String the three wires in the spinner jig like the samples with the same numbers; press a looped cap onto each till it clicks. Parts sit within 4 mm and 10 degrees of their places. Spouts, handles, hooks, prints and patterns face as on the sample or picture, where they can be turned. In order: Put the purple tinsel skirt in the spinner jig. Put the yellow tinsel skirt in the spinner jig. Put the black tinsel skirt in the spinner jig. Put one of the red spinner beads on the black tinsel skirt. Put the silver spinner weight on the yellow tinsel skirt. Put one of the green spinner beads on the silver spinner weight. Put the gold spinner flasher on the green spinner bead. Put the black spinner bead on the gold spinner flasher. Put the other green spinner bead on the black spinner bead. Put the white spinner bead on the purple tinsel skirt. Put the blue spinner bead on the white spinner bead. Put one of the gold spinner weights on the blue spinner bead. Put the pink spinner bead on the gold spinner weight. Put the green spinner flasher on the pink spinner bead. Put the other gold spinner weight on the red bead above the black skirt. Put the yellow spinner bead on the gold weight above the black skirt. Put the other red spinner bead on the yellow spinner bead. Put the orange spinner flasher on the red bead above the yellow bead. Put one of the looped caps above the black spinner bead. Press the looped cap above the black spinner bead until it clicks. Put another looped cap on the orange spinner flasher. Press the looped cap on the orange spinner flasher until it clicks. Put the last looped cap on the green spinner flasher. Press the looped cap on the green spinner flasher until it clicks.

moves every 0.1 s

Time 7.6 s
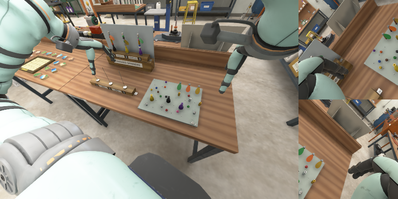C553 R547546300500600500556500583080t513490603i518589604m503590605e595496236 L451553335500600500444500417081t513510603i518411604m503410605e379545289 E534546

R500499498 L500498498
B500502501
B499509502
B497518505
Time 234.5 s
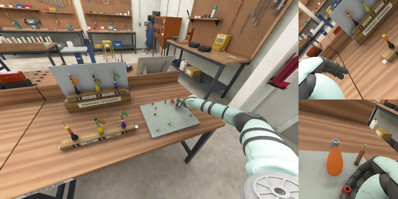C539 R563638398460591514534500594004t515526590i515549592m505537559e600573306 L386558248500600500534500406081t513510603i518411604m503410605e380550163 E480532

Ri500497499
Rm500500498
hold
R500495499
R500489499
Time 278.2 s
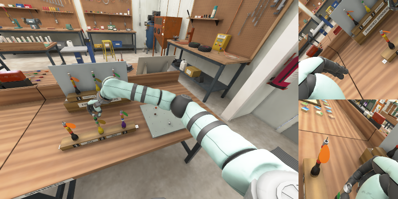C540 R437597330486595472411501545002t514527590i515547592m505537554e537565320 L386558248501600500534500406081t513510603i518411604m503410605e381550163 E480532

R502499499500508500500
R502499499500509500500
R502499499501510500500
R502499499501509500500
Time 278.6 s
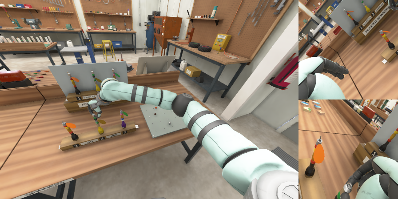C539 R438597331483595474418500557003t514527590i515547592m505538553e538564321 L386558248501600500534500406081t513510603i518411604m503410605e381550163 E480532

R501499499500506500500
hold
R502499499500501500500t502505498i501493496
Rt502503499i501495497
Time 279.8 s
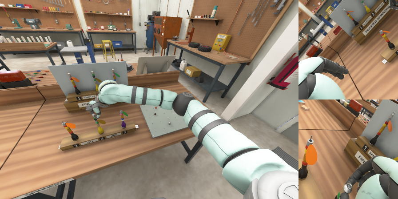C539 R437597331479595477427500569003t514527590i516547592m505538554e538563321 L386558248501600500534500406081t513510603i518411604m503410605e381550163 E480532

R502499499500506500500t501502499m501500500
R502499499500504500500t502503499m500500501
R502499499500503500500t502504499i501495497
Rt501505499i501494497m500500499
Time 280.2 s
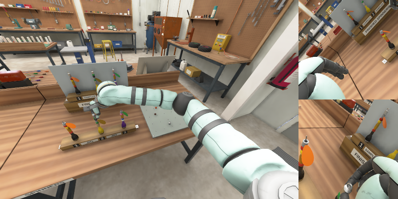C539 R438597331477595479432500574003t515526590i515547592m505538554e538563321 L386558248501600500534500406081t513510603i518411604m503410605e381550163 E480532

Rt501506498i501493496m500500499
hold
Rt502507498i502492496
Rt501505498i501494497
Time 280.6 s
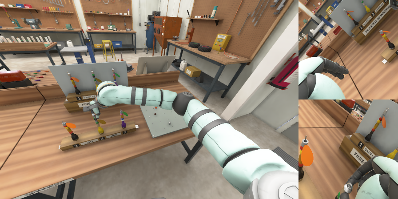C539 R438597331477595479433500574003t515527590i516547592m505538553e538563321 L386558248501600500534500406081t513510603i518411604m503410605e381550163 E480532

Rt501503499i501496498
R501497499t501502499
R501496499t501501500i500497499m500500501
R501495499m500500502
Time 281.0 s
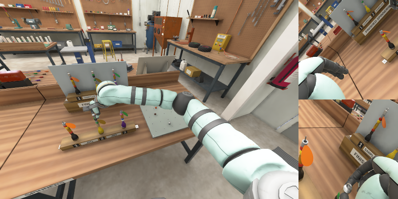C540 R438597331477595479433501574004t515526590i516547592m505538553e538563321 L386558248501600500534500406081t513510603i518411604m503410605e381550163 E480532

Ri500498499m500499503
Rm500499503
Rm500500503
Rt500501499
R502497499i500499499
Rt500501500i500499500m500500499
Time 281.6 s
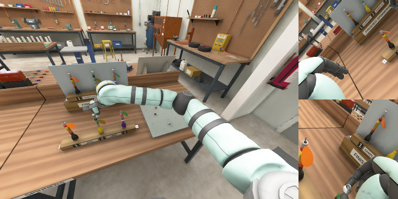C540 R438596330477595479433500574004t515526591i515548592m505537557e538562321 L386558248501600500534500406081t513510603i518411604m503410605e381550163 E480532

R502496499t500499500i500501500
Rt500498500i500502500
R503495501t500497500i500502499
R506493504t500497500i500502499
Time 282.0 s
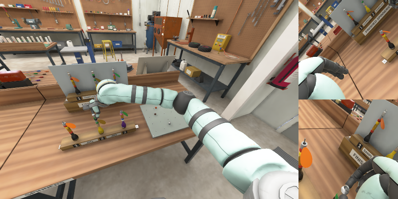C539 R438595331477595479433500574008t515523591i515550592m505537556e538562321 L386558248501600500534500406081t513510603i518411604m503410605e381550163 E480532

R512488508t500493500i499509499m500500502
R518481513t500497500m500500504
R528480515500501500500i499506500m500500505
R540484514500503500500t500502500
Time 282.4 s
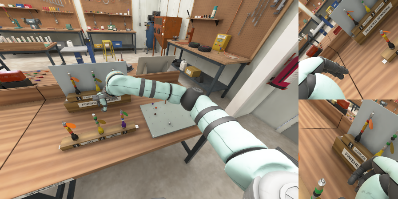C539 R448588337477595479434500575015t515519591i514558592m505537561e546558323 L386558248501600500534500406081t513510603i518411604m503410605e381550163 E480532

R548489512500504501500m500500502
R552494509499505501500
R553499508499506501500m500500501
R552501508499505501500
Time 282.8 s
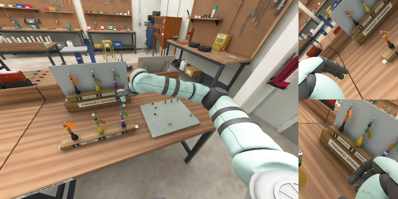C539 R470587341473594481440499580014t514521591i514559592m505537562e566557323 L386558248501600500534500406081t513510603i518411604m503410605e381550163 E480532

R552503509499505500500
R552507510499505500500
R551511510499505501500
R550513511499506501500
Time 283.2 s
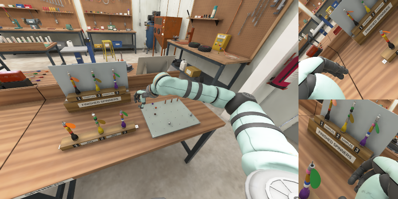C539 R492590346470594482446499584014t515521591i514559592m505537562e587558316 L386558248501600500534500406081t513510603i518411604m503410605e381550163 E480532

R549515512499506501500
R548517513499505500500
R547517512500505500500
R547516512500505501500
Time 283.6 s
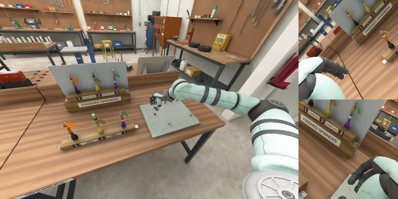C539 R513598352468593484454499589014t515521591i514559592m505537562e603557306 L386558248501600500534500406081t513510603i518411604m503410605e381550163 E480532

R548516512499506501500
R548517512499506501500
R547517513500505501500
R547516513500505500500
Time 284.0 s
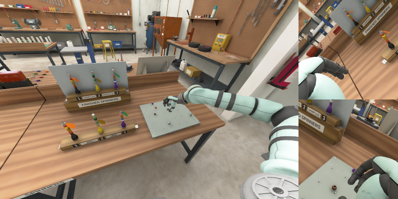C539 R534606358465592486461499592014t514521591i514559592m505537562e613554297 L386558248500600500534500406081t513510603i518411604m503410605e380550163 E480532

R548516512499506500500
R547517512499506501500
R547517512500505501500
R547516512500505500500
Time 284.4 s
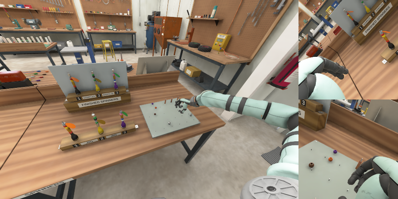C539 R555614364462592488469500595014t514521591i514559592m505537562e618552290 L386558248500600500534500406081t513510603i518411604m503410605e380550163 E480532

R547516512500506501500
R547517512500506501500
R547517512500505500500
R545518512500505500500e501515498
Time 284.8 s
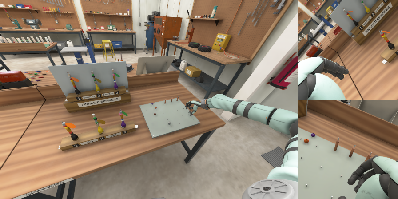C539 R575622370460591491477500597014t514521591i514559592m505537562e621557287 L386558248500600500534500406081t513510603i518411604m503410605e380550163 E480532

R541518510500505500500e499515501
R534516508500504500500e499518499
R525513505500503500500e498517501
R516510503500502500500
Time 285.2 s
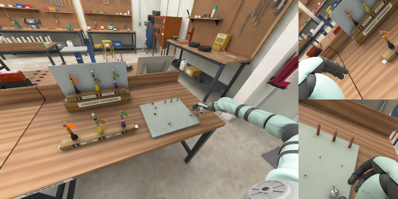C540 R588629373459591492482500598014t514521591i514559592m505537562e620564286 L386558248500600500534500406081t513510603i518411604m503410605e380550163 E480532

R508504502
R503501500500501500500
hold
hold
hold
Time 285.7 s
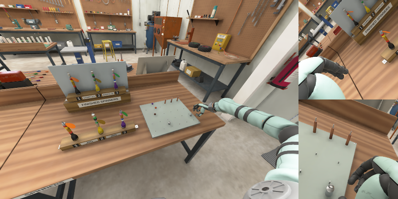C539 R590631374458591493484500599014t514521591i514559592m505537562e620566287 L386558248500600500534500406081t513510603i518411604m503410605e380550163 E480532

hold
R499498499
R498497499
hold
R500498499
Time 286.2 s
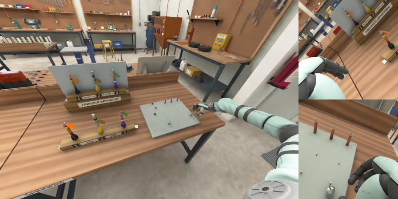C539 R590630374458591493483500599014t514521591i514559592m505537562e620565287 L386558248500600500534500406081t513510603i518411604m503410605e380550163 E480532

hold
hold
R495501499
R490504499
R487509499
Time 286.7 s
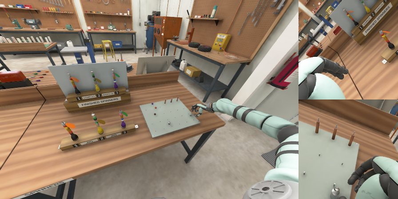C539 R587632374458591493484500599014t514521591i514559592m505537562e619566287 L386558248500600500534500406081t513510603i518411604m503410605e380550163 E480532

R487513499
R492512499
R498509499
R500505498
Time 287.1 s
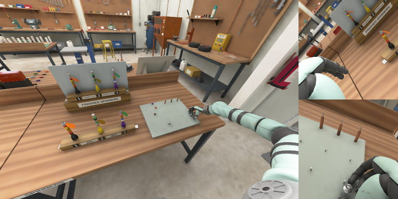C540 R584638374458591493483500599014t514521591i514559592m505537562e618570288 L386558248500600500534500406081t513510603i518411604m503410605e380550163 E480532

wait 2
Ri500499500
Rt500502500i501497500
Rt500505500i501495500
Ri500495500
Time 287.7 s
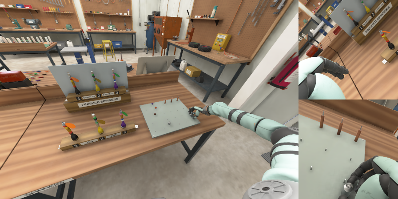C539 R584638374458591493483500599009t515524591i515555592m505537562e618570288 L386558248500600500534500406081t513510603i518411604m503410605e380550163 E480532

Ri500495500
Ri500495500
Rt500501500i501495500
Rt500502500i501495500
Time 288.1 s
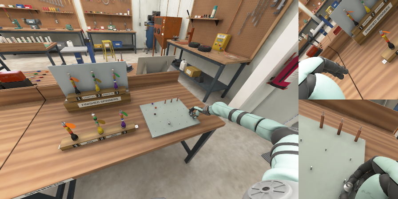C539 R584638374458591493483500599004t515526591i515549592m505537562e618570288 L386558248500600500534500406081t513510603i518411604m503410605e380550163 E480532

Rt500501500i500499500
Rt500501499i500498499
Rt501503498i501496497m500500497
hold
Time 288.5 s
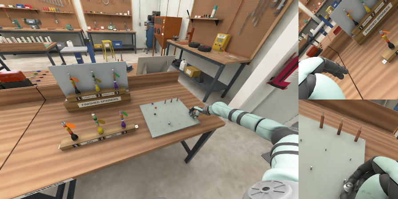C539 R584638374458591493483500599003t515527590i516548591m505537561e618570288 L386558248500600500534500406081t513510603i518411604m503410605e380550163 E480532

Rt501505498i501495498
Rm500500497
hold
Rm500500497
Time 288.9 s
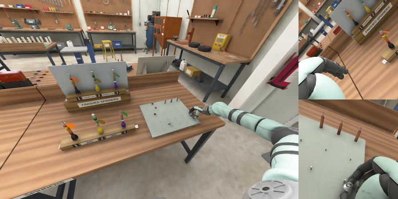C539 R584638374458591493483500599002t515527590i516547592m506537557e618570288 L386558248500600500534500406081t513510603i518411604m503410605e380550163 E480532

R500497499m500500497
R500492499
R500485499
R499475499m500500498
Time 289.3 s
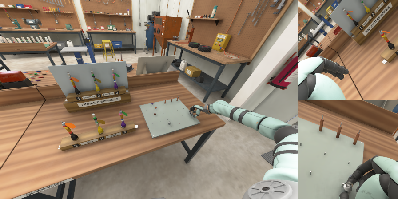C540 R584633374458591493484500599002t515527590i516548592m506537555e619568288 L386558248500600500534500406081t513510603i518411604m503410605e380550163 E480532

R496467498
R483465494
R469467490
R460473487
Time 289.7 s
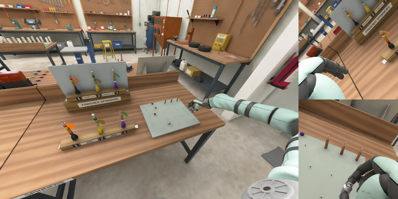C539 R575619371459591493484500599002t515527590i516548592m506537553e620556287 L386558248500600500534500406081t513510603i518411604m503410605e380550163 E480532

R455478485500501500500
R453480485
R453481485
R454481485
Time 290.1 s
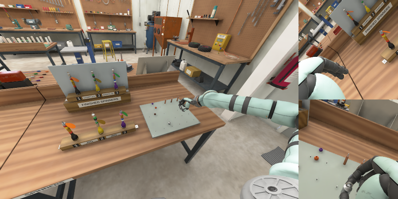C539 R554611365459591494484500599002t515527590i516548592m506537553e619549289 L386558248500600500534500406081t513510603i518411604m503410605e380550163 E480532

R453481485
R453481485500501500500
R454481485
R454481485499501501500e485508519
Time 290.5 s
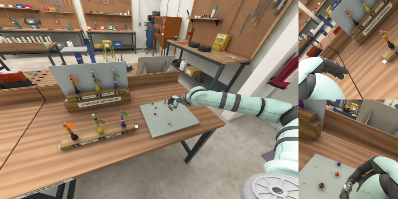C539 R533604358459591494486500599002t515527590i516548592m506537553e615551294 L386558248500600500534500406081t513510603i518411604m503410605e380550163 E480532

R454481485e481508522
R454481485
R454481485
R453481485500501500500
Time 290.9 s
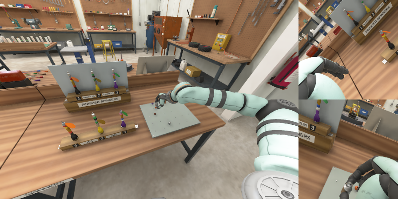C540 R512595352459591494486500599002t515527590i516548592m506537553e606555304 L386558248500600500534500406081t513510603i518411604m503410605e380550163 E480532

R453481485
R454481484
R454481484
R454482484500501501500
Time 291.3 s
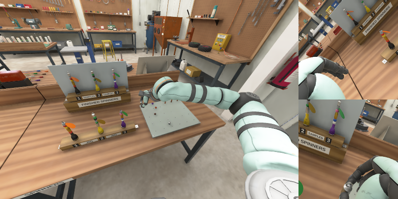C540 R491588345459591494487501599002t515527590i516548592m506537553e589557315 L386558248500600500534500406081t513510603i518411604m503410605e381550163 E480532

R454484485
R453489485
R452493484501500500500
R452496484501501500500
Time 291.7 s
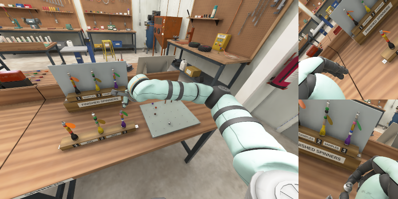C540 R470584339459591495488500599002t515527590i516548592m506537553e568555322 L386558248500600500534500406081t513510603i518411604m503410605e381550163 E480532

R452499484
R452501484
R452502484
R452501484500501501500
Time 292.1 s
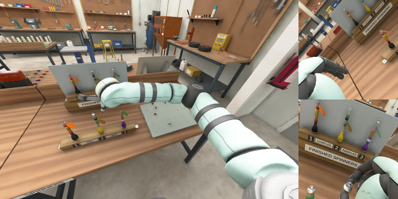C540 R448585332459591495489500599002t515527590i516548592m506537553e545555323 L386558248500600500534500406081t513510603i518411604m503410605e381550163 E480532

R452501484
R453501485
R453501485
R453501485500501501500
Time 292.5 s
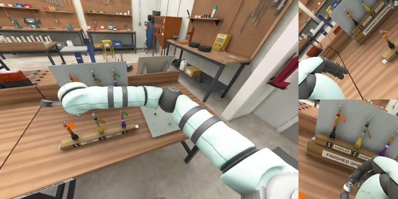C540 R426586325459591495490501600002t515527590i516548592m506537553e523555316 L386558248500600500534500406081t513510603i518411604m503410605e381550163 E480532

R455502485
R462503487
R470504490501500501500
R481505494
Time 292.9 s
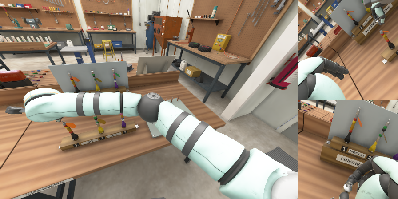C540 R410588320459591496491500600002t515527590i516548592m506537553e506555305 L386558248500600500534500406081t513510603i518411604m503410605e381550163 E480532

R490506497
R497503499
hold
hold
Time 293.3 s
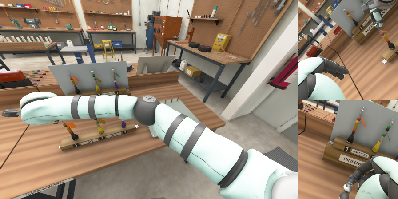C540 R408590320459591496491500600002t515527590i516548592m506537553e503555303 L386558248500600500534500406081t513510603i518411604m503410605e381550163 E480532

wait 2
R502499500
R503499500500501500500
hold
R502498499500500500500
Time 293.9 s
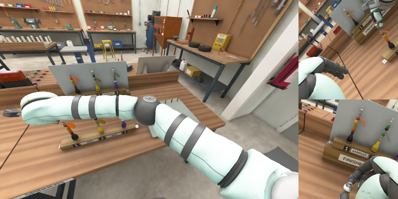C540 R408590320459591496491500600002t515527590i516548592m506537553e503555303 L386558248501600500534500406081t513510603i518411604m503410605e381550163 E480532

hold
hold
R501502499500502500500
R501505499500503500500
R501506499500503500500e497500496
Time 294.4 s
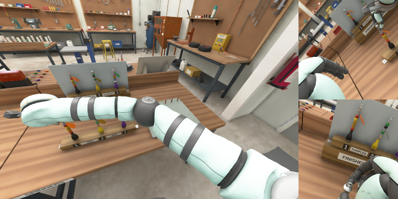C540 R408592320459591497494500600002t515527590i516548592m506537553e503556302 L386558248501600500534500406081t513510603i518411604m503410605e381550163 E480532

R501507499500503500500
R501506499
R502505499
R502505499
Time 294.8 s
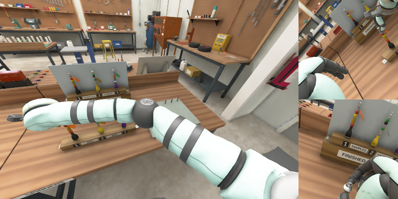C539 R408596320459591498496500600002t515527590i516548592m506537553e502557301 L386558248501600500534500406081t513510603i518411604m503410605e381550163 E480532

R501505500
R501503500
R502500499
hold
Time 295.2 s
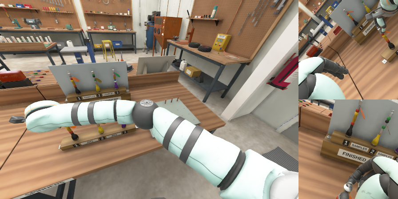C539 R408597320459591498496500600002t515527590i516547592m506537553e502558301 L386558248500600500534500406081t513510603i518411604m503410605e381550163 E480532

hold
Rt501503499m500501499
Rt500501500i500499500m500501500
Rt500499500i500501500m500499500
Rt500499500i500502500m500499501
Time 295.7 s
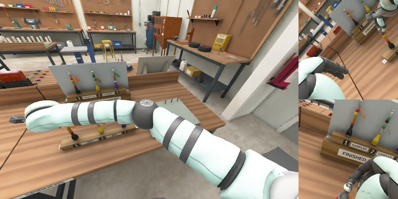C539 R408597320459591498496500600004t515526590i516548592m506537553e502558301 L386558248501600500534500406081t513510603i518411604m503410605e381550163 E480532

Rt500498500i500502500
Rt500497500i500503500
Rt499494501i499507500m500500501
Rt499493501i499510500m500500505
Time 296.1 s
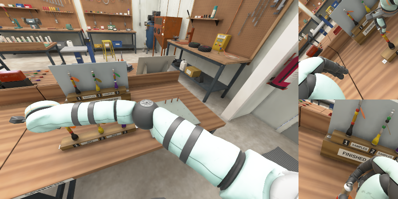C539 R408597320459591498496500600009t515523590i516552592m506537554e502558301 L386558248501600500534500406081t513510603i518411604m503410605e381550163 E480532

Rt499496500
Ri499504500m500500505
Rm500500504
Rm500500503
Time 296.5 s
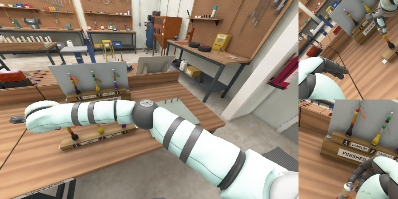C539 R408597320459591498496500600017t514518591i514560592m506536560e502558301 L386558248501600500534500406081t513510603i518411604m503410605e381550163 E480532

Rm500500502
hold
R502497499
R502492499
R501487499
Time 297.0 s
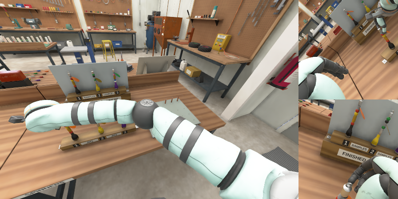C539 R408596320459591498496500600017t514519591i514560592m506536562e502558301 L386558248501600500534500406081t513510603i518411604m503410605e381550163 E480532

R500486498501497498500
R500487497501493496500
R500491496501490495500
R499495496501489495500
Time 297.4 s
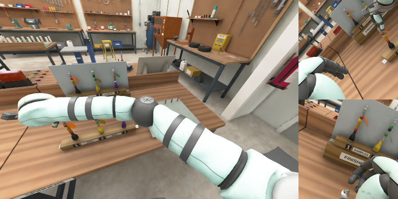C539 R407592319464593496487499599017t514519591i514560592m506536562e502555301 L386558248501600500534500406081t513510603i518411604m503410605e381550163 E480532

R499498495502488494500
R499499495502487493500
R498499495501488494500
R499499495501489494500e496492496
